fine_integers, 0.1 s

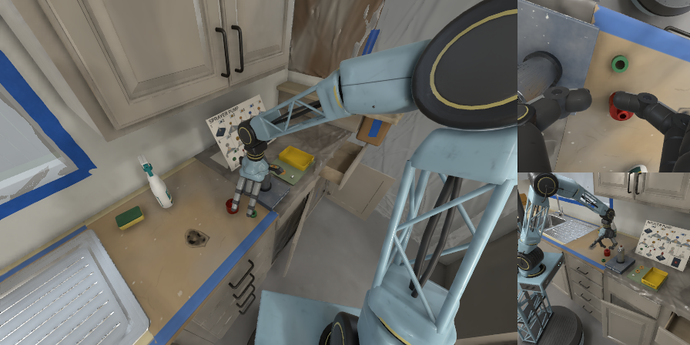R 516 312 1052, 0 0 -100, -97 26 0, 23, tips 0 -26 158, 30 122 159, 0 21 160, -30 125 157. Base. Head 10 44. Camera 21 217 1640, 71 12 -70, 17 -99 0
51642,31180,105231,19138,-24884,-3,2331,0,-2579,15789,3034,12216,15932,0,2082,15989,-3034,12477,15686,0,0,0,1669,7706

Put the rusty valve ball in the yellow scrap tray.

54263,30727,110215,12424,-28829,-10,2093,0,-2579,15689,3034,12482,15677,0,1882,15989,-3034,12435,15733,-2,0,3,1665,7704
